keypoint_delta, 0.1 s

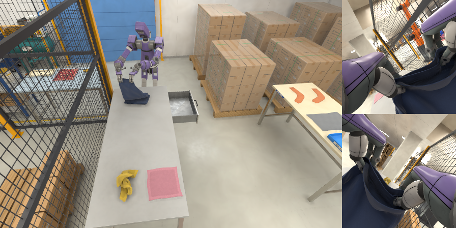R -567 1117 1771, 13 83 -55, 19 -56 -81, 0, tips 15 39 125, 22 52 126, 4 51 125, -13 47 122. L -455 1109 1755, -16 83 -54, 24 56 79, 0, tips 15 -36 125, 22 -50 126, 4 -50 125, -13 -47 122. Base. Camera 2262, 0 68 74, 100 -1 0

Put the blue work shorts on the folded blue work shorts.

R489498499499500501499500501t504535482i497478489m501491495r500500500 L490504501t505466484i496522489m500509495r500500500 B500500500
